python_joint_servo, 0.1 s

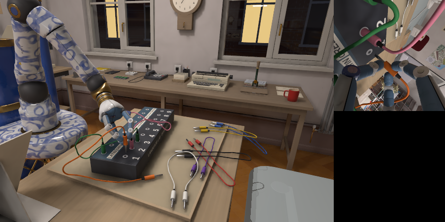R joints 30 20 47 136 -119 50 140, 553 -21 137, 77 -36 -53, 48 -23 85, 16, tips 0 -21 147, 13 6 146, -12 5 146. Torso joints 508. Base. Camera 983 -508 478, -45 81 -36, 87 49 1
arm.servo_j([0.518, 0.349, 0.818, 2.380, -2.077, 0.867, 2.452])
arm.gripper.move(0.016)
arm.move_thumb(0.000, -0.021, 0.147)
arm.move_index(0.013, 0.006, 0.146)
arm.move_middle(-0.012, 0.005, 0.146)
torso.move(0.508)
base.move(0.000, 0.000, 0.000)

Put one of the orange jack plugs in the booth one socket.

arm.servo_j([0.504, 0.371, 0.810, 2.385, -2.091, 0.899, 2.454])
arm.gripper.move(0.001)
arm.move_index(0.004, 0.005, 0.143)
arm.move_middle(-0.004, 0.005, 0.142)
